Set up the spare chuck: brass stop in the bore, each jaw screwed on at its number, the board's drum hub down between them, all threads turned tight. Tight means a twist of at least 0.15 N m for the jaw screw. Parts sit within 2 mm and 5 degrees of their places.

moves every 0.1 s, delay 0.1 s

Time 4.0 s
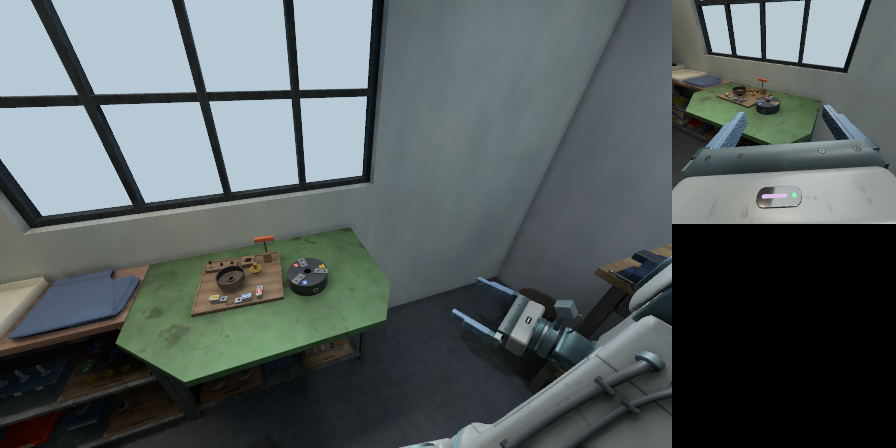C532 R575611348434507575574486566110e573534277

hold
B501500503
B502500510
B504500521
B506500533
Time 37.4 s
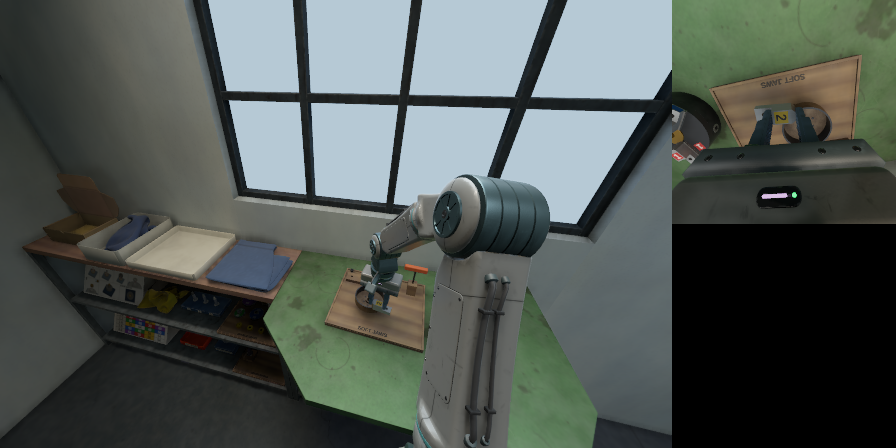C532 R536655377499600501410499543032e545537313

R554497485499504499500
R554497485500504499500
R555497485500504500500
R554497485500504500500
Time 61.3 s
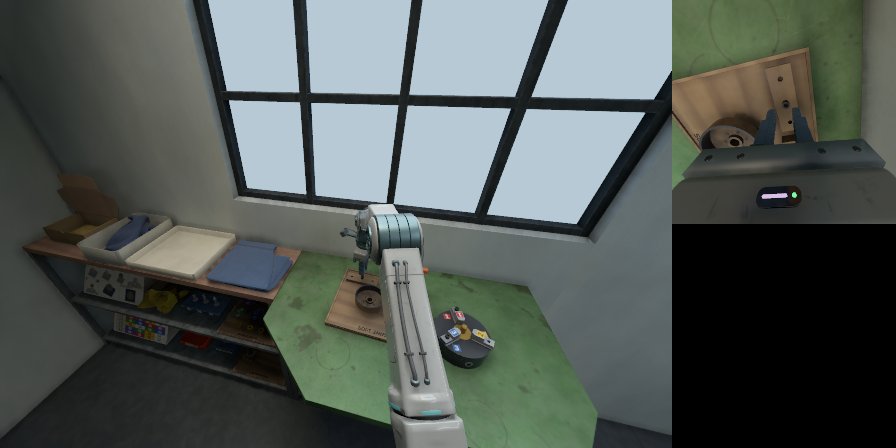C532 R527668427500600500543500590023e529570348

R500505499
R501503500
R500501500
hold
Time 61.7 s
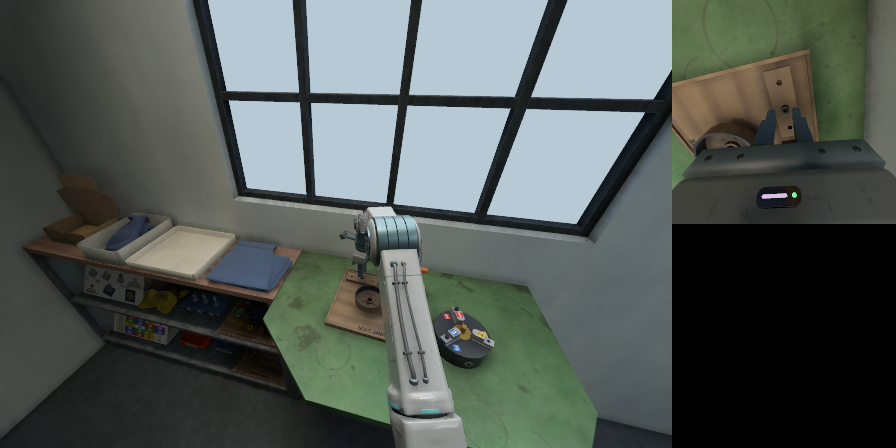C532 R526670427500600500543500590023e529571349

R500500500
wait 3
R501505500
R502510501
R502513501e505507504
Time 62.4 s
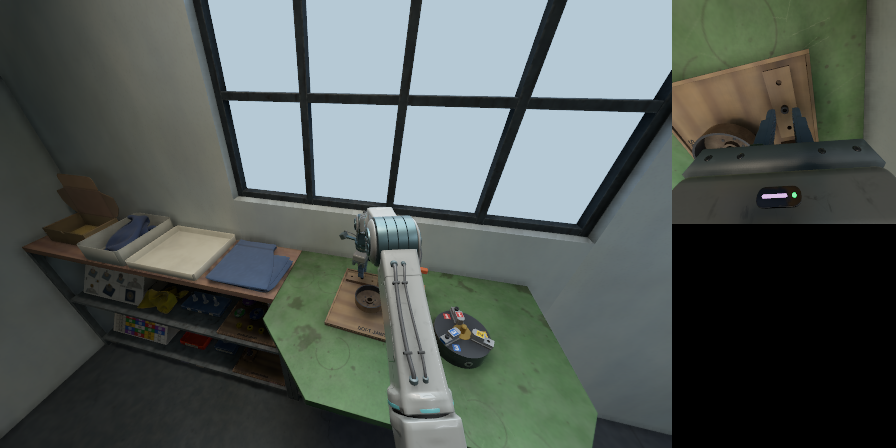C532 R526671428500600500543500590023e529572349

R501512501
hold
R500503500
hold
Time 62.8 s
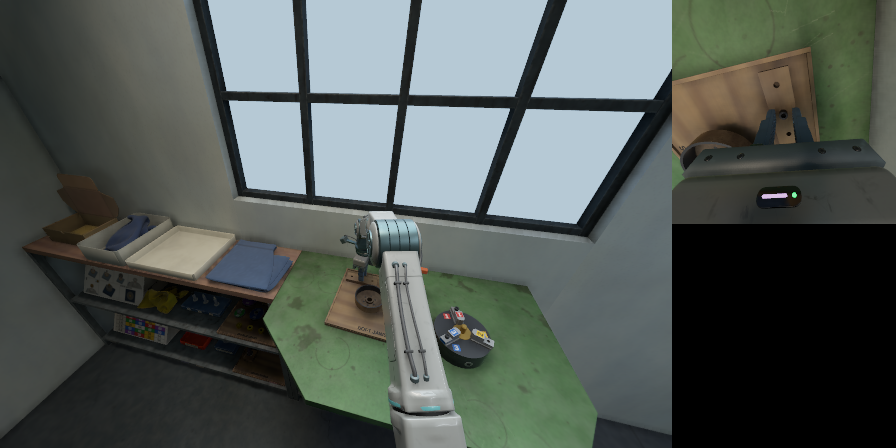C532 R527676428500600500543500590023e530574351

R500500499
R500499500500500500477
R500499500
hold
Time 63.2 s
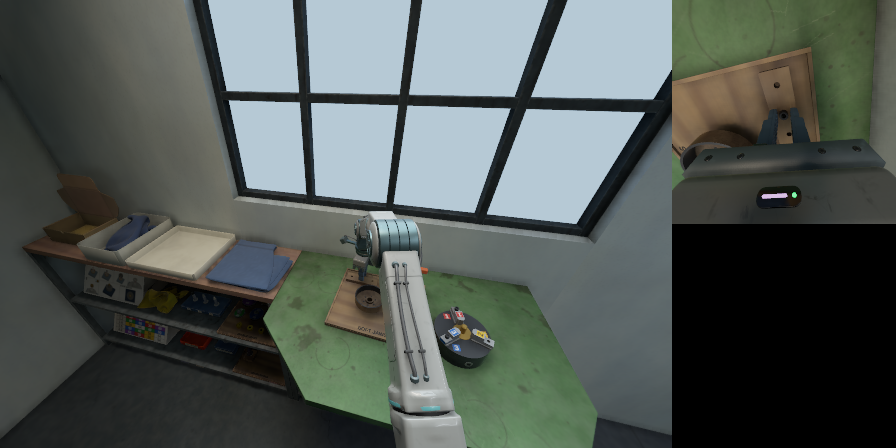C532 R527675428500600500543500590012e530574351

hold
R500499500
R500491500
R501481499
R508470493500501500500
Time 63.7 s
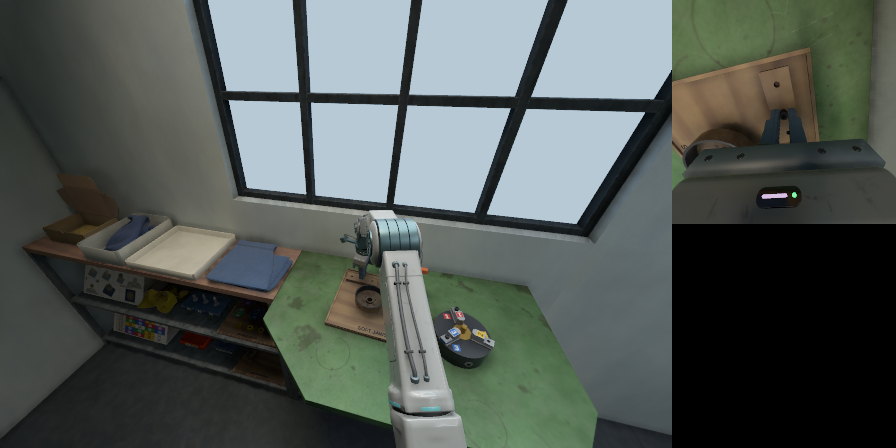C532 R527673428500600500543500590012e530573350

R516465485
R528467476500502500500
R536476468499502500500
R540486465499502500500
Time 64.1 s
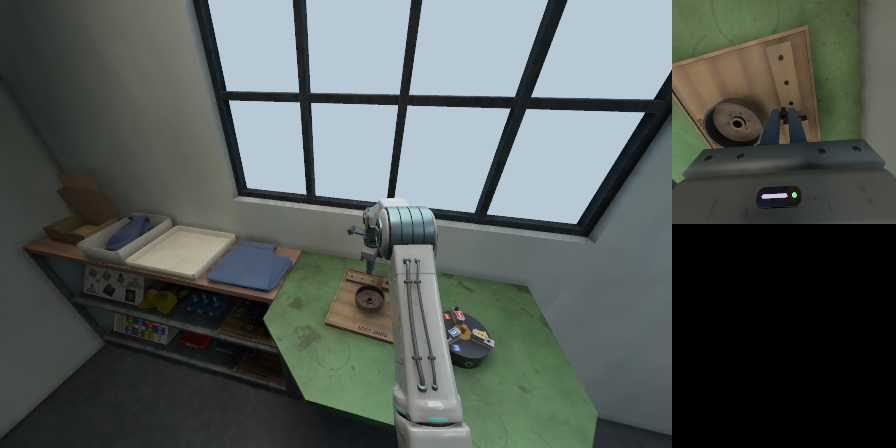C532 R535660421500600501545499589012e533563343

R541492464499502500500
R542494463500502500500
R543494462500503500500
R543495462
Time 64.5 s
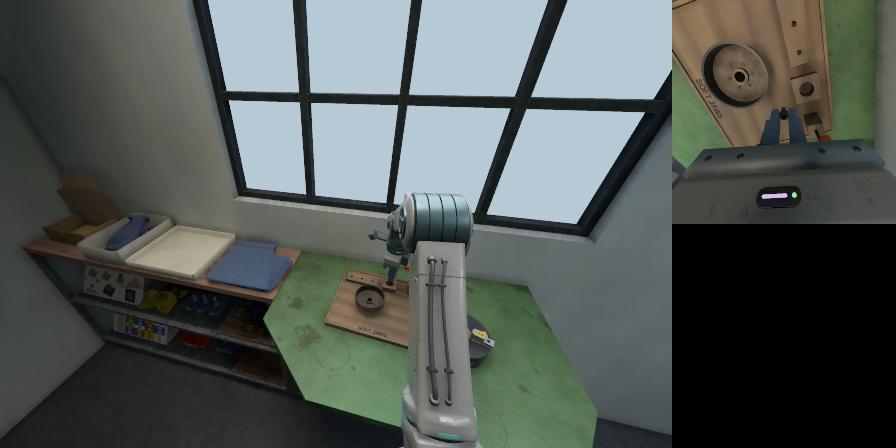C532 R552657405500600501548500588012e540551333

R542495463499502500500
R542495463499503500500e519485477
R542494463500503500500
R542495463500502500500
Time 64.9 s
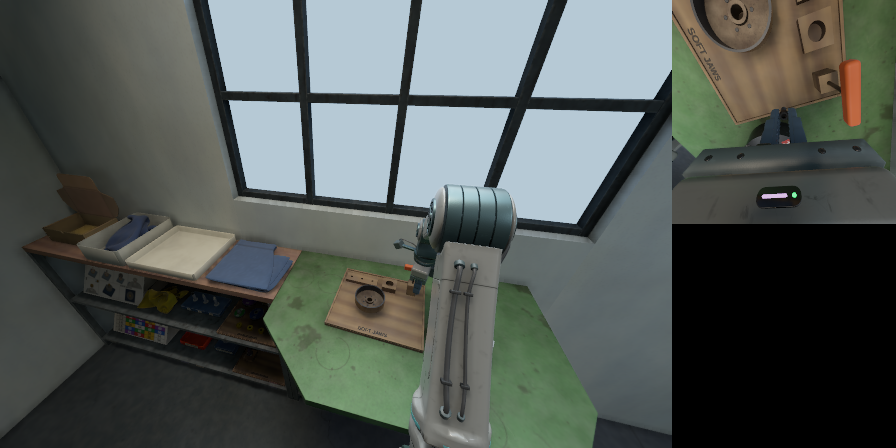C532 R570655390500600500551500586012e547544323

R542495463500502500500
R542495463499502500500
R542495463499503500500
R542496463
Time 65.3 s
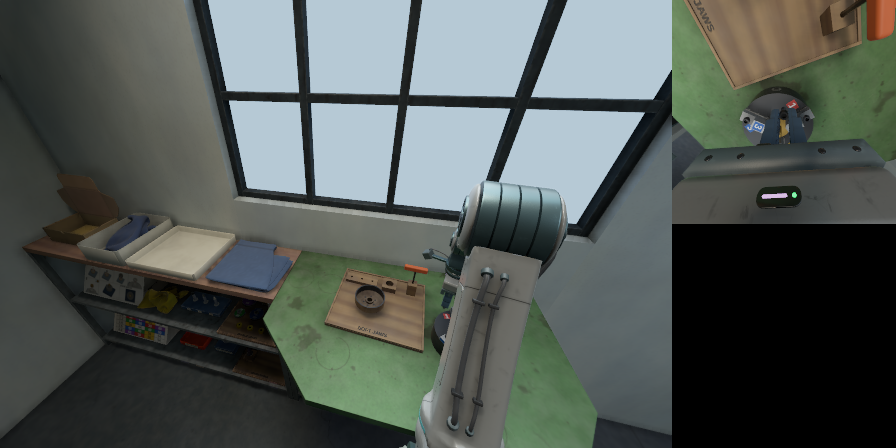C532 R587652375500600500553500585012e553540314

R542496463500502499500
R541500464500502499500
R538504467500503500500
R528511476
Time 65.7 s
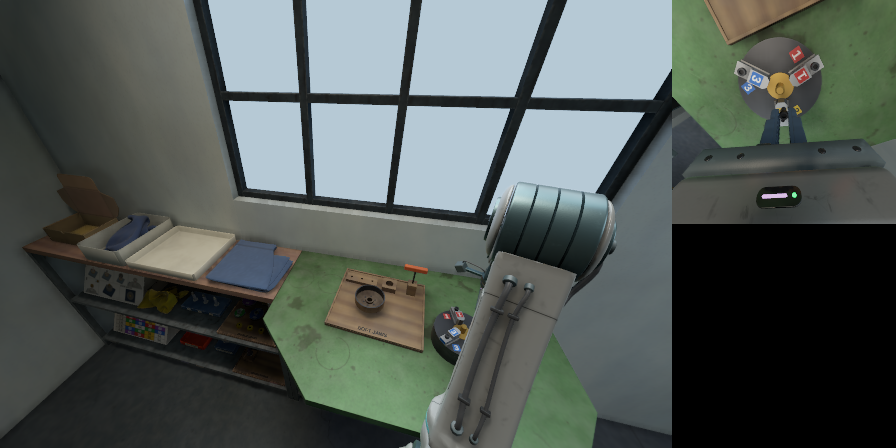C532 R604652360500600500556500583012e559537308

R517515485
R507515494
R502511498
R500506500
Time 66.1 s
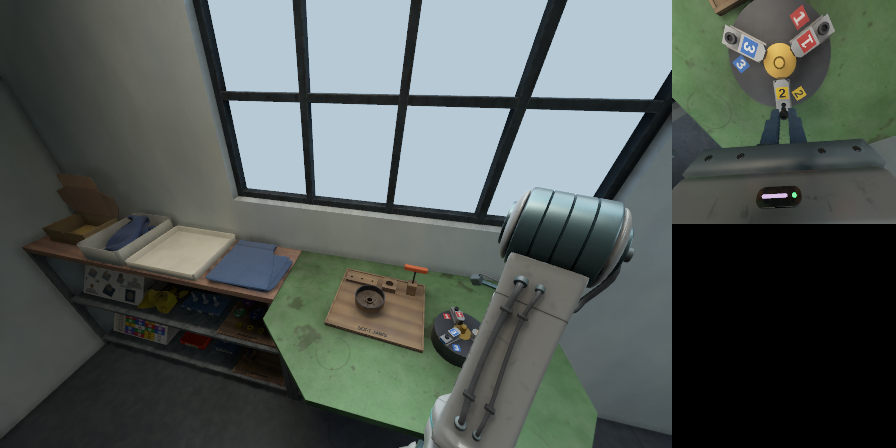C532 R610657354500600500557500582012e564539307

R499503500
R499502500
hold
hold
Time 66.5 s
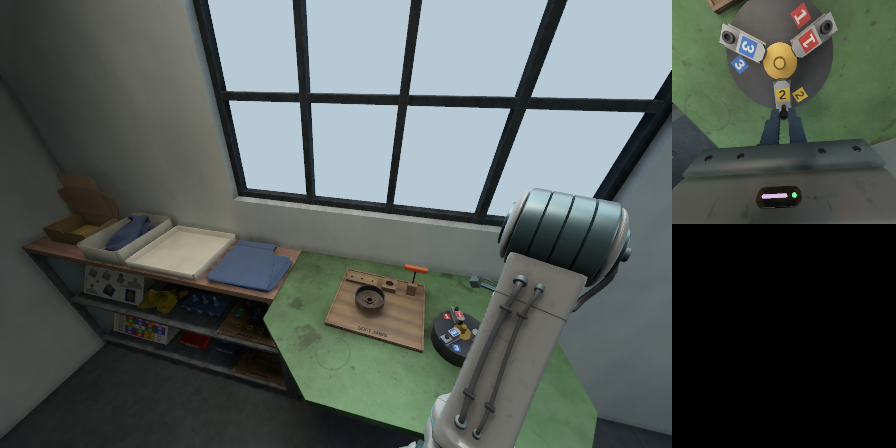C532 R610659354500600500557500582012e564540308

hold
R500501500501500500500
R501503500502500500500
R501505499
R500506499501500500500
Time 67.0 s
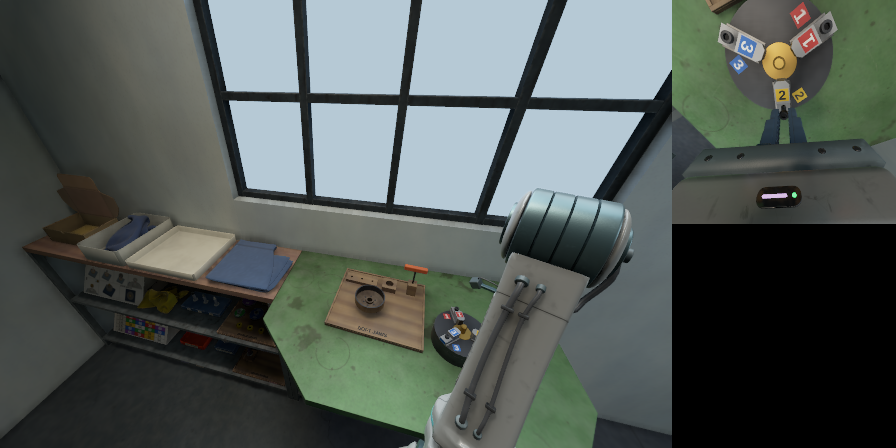C532 R610660354500600502557499582012e565540308

R499506500
R500506500
R500506500
R500506500e504502500
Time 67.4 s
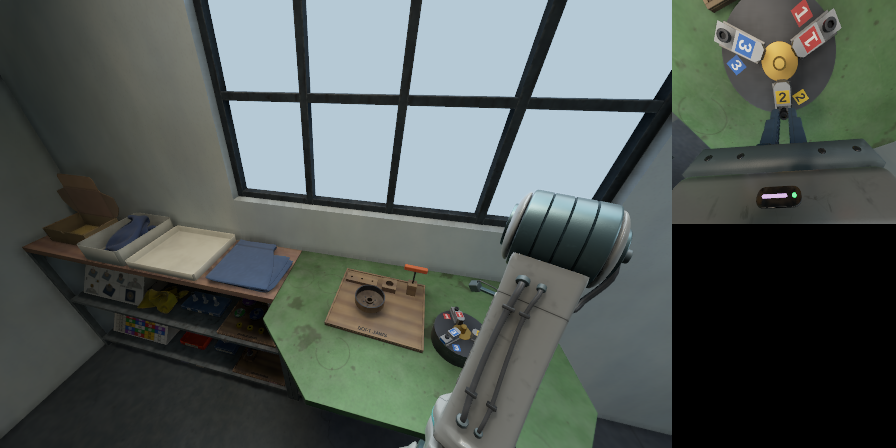C532 R610662354500600502557498582012e566541309

R500505500e504502500
R501504500e503501500
R500503500
hold
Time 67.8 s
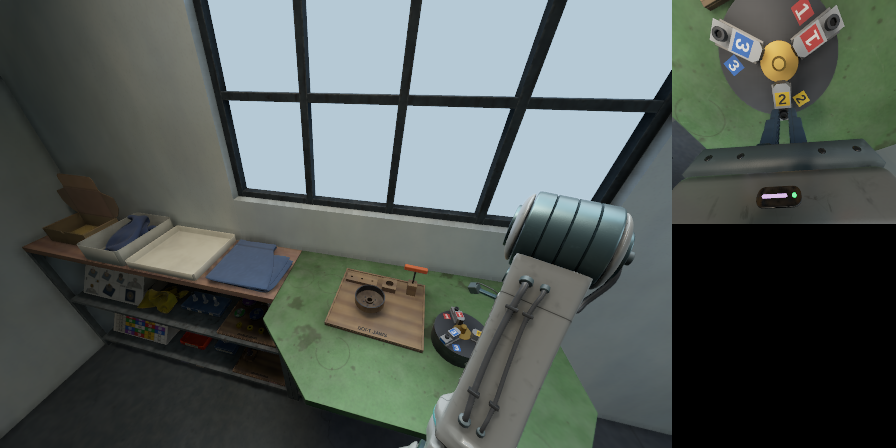C532 R610664354500600502557498582012e567542309

hold
R500500500
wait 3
R500500500500500500510
R500500500500500500508
hold
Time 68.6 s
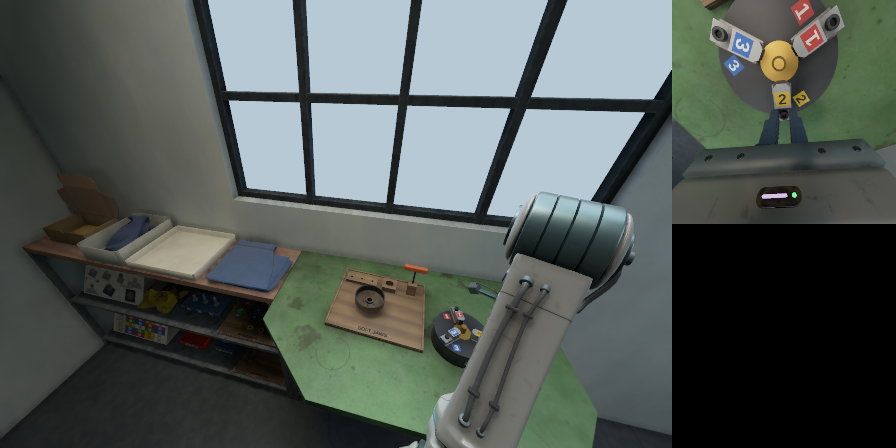C532 R610664354500600502557498582021e567542309

hold
R500498500
R500491501
R497481504
R490472514500498500500
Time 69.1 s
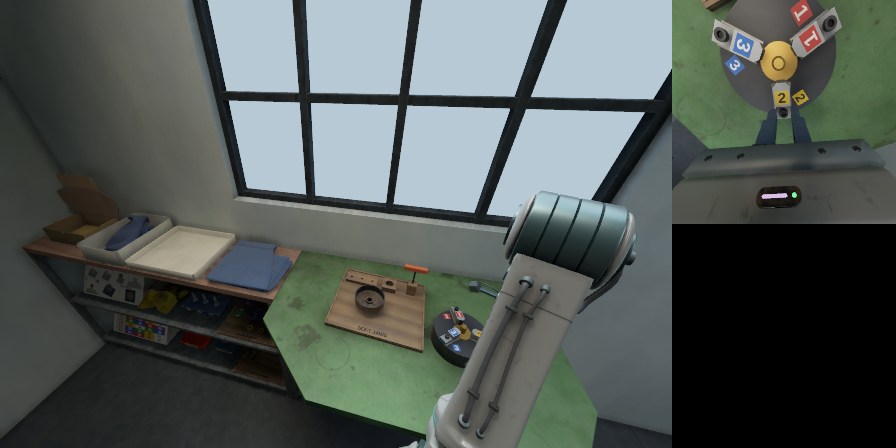C532 R610662354500600502557498582020e567541308

R482468526500496500500
R475472538500494500500
R471478544499494500512
R469483546499494500500
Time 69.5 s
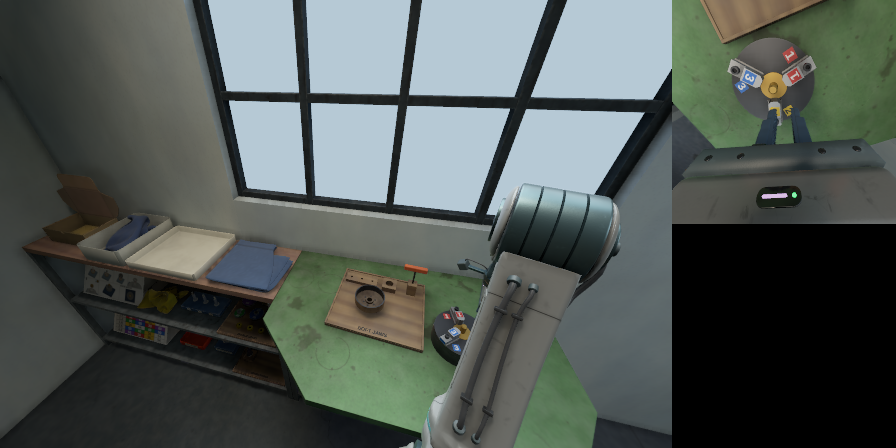C532 R602650366500600502552498585020e560538308

R469485547499493500500
R469486547500493500500
R469486547500493500500
R469486547500493500500
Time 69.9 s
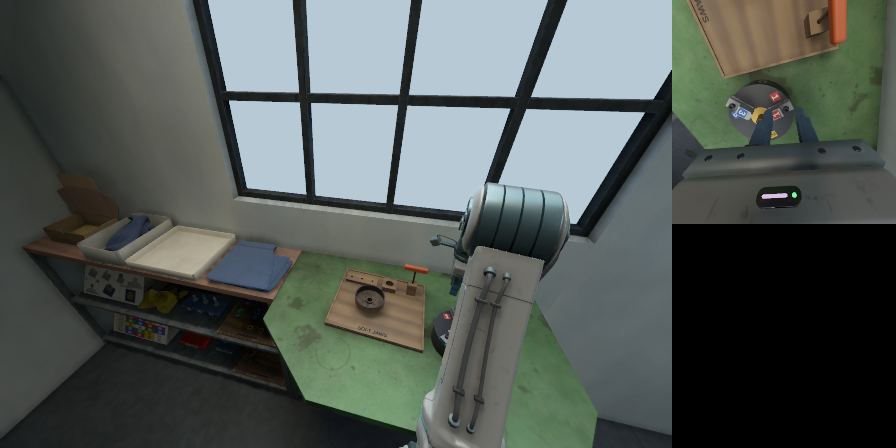C532 R590643385500600501544499590032e555541315

R469487547500493500500e494514523
R469490547500494500500e495517525
R472495544500494500500e495520526
R478505534500495500500
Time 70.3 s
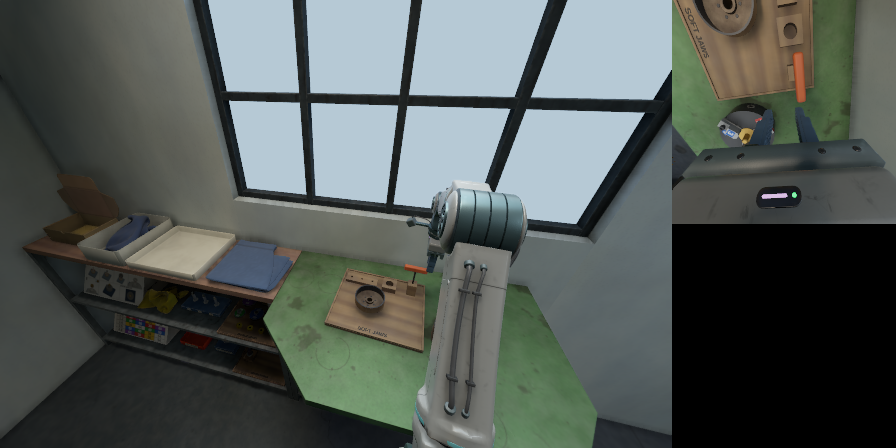C532 R577639405500600500535500594032e552547325

R485512522500497500500
R493513510
R499510503
R501507500
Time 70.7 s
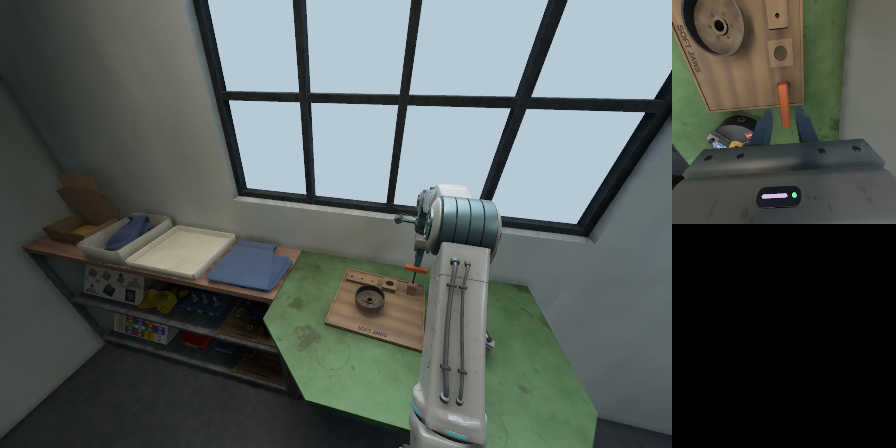C532 R572643413500600500532500595032e551553333

R500504500
R500502500
R500501499
hold
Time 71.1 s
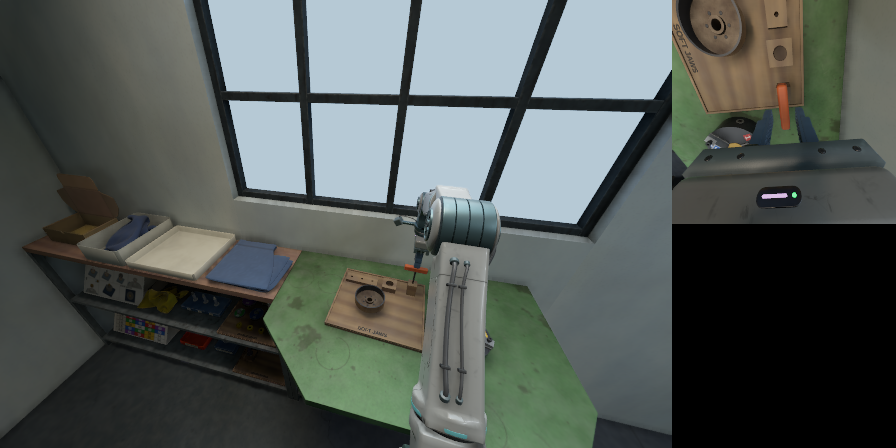C532 R572644413500600500532500595032e551554333

R500500500
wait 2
R500506500
R501512500
R501516500
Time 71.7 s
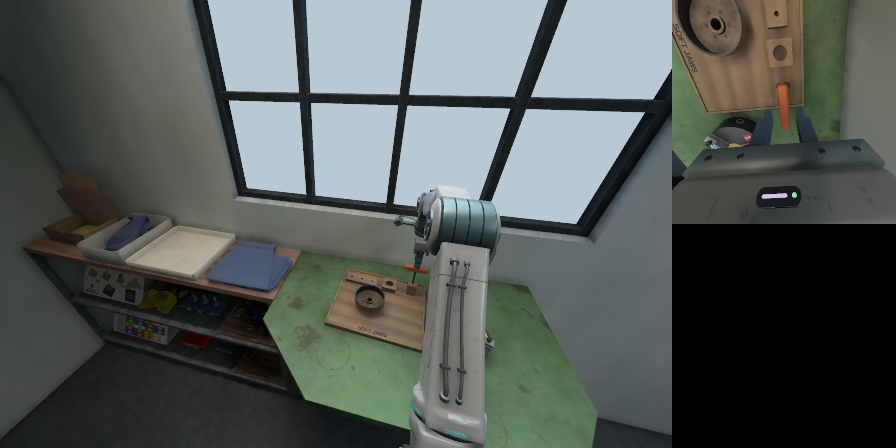C532 R572645413500600500532500595032e551554334

R501517500
R500518500
R500518500
R500518500
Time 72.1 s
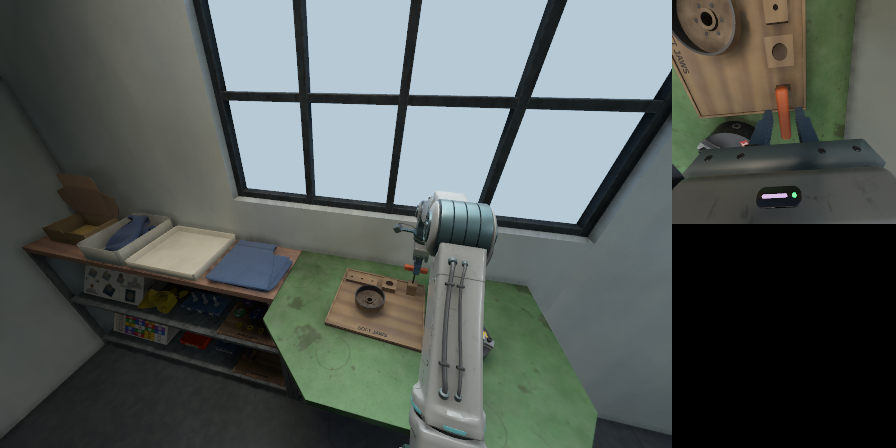C532 R572652413500600500532500595032e552556336

R500517500
R499516500
R500514500
R500508500
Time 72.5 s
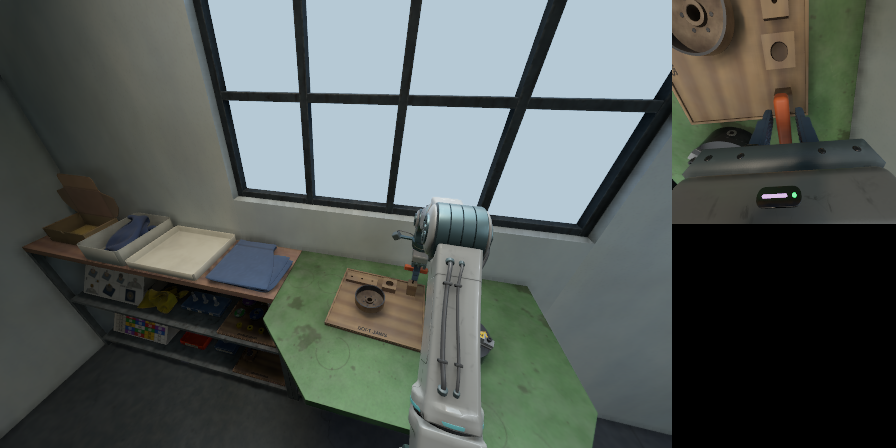C532 R572659413500600500531500595032e552559338

hold
hold
R500500500500500500468
hold
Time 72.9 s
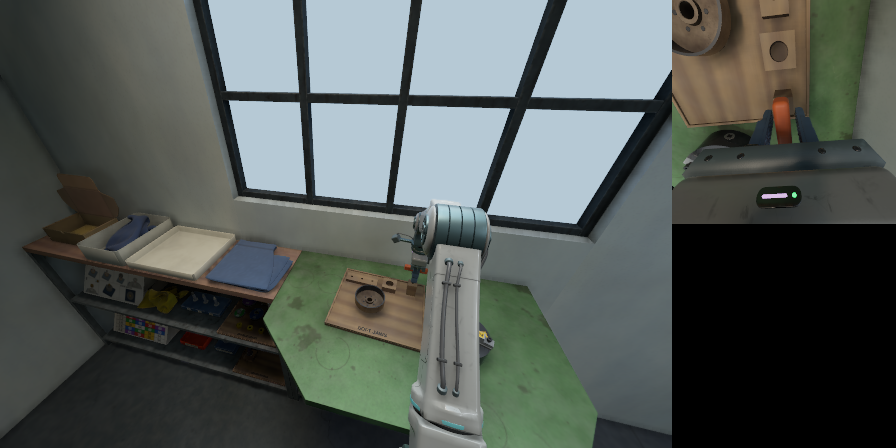C532 R572661413500600500532500595032e552560338

hold
hold
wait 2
R500491500
R500480500
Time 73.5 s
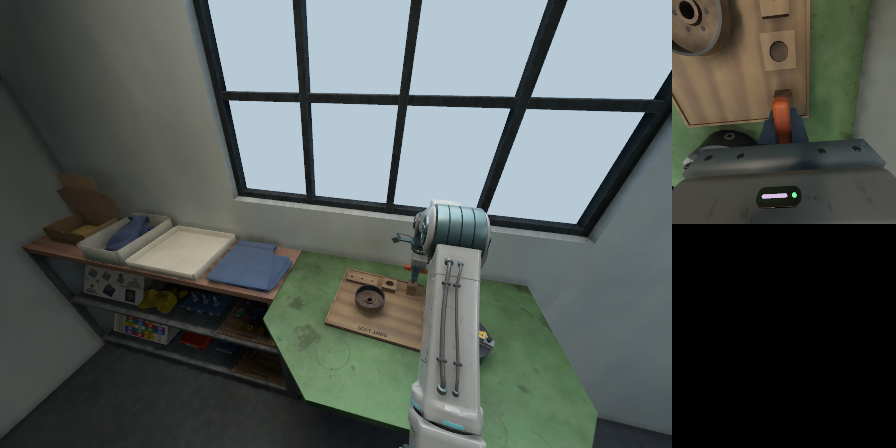C532 R572661413500600500532500595015e552560338

R500464500
R500456499500497500500
R503461496500486500500
R506472492500475500500
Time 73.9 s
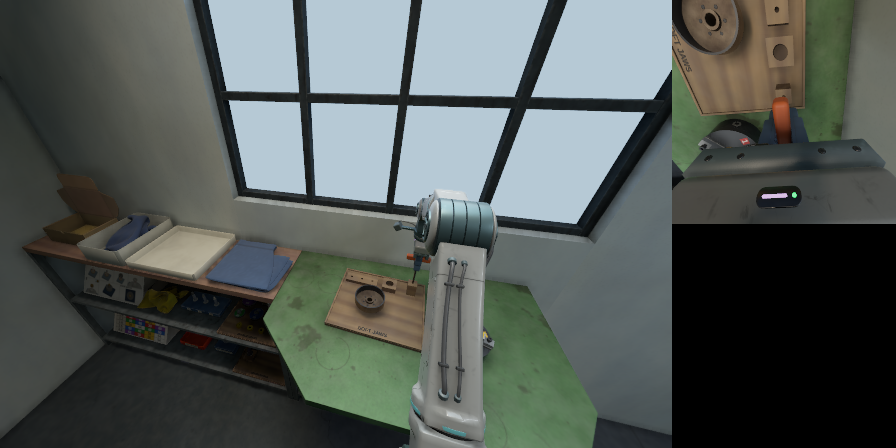C532 R572647413500600500528500596015e551555335

R508483490500469500500e512490487
R508489490500468499500e513493488
R508493490500468499500e512495490
R508495491499468500500e510495491
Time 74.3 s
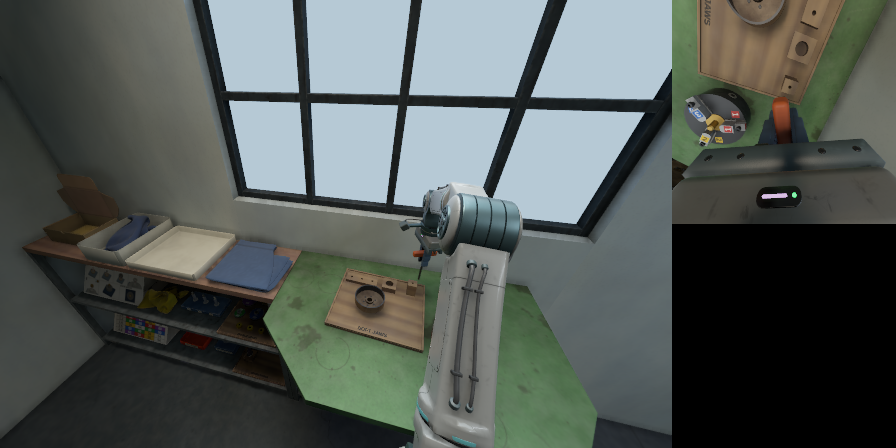C532 R575640409500600501485500599015e555551329

R508495491499468500500e510495491
R508497490500468500500
R507498490500467500500
R507498490500467500500
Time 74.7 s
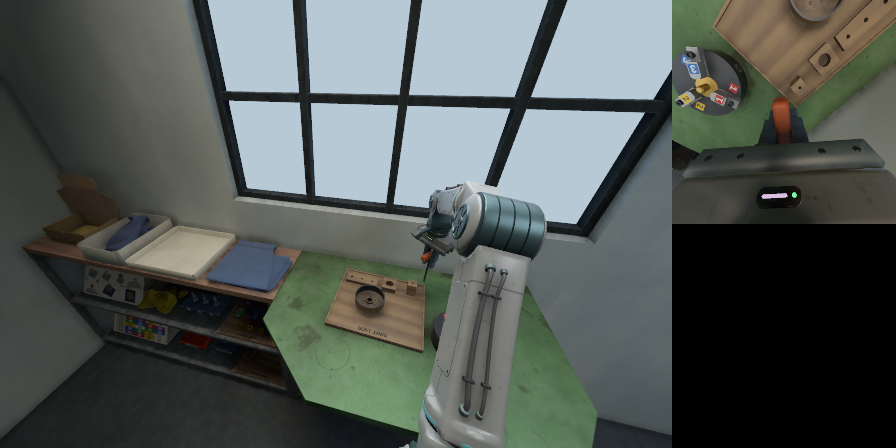C532 R578639405500600500442500581015e559549325

R507498491500468500500
R508497491500468500500
R508497490500468500500
R508498490499468499500
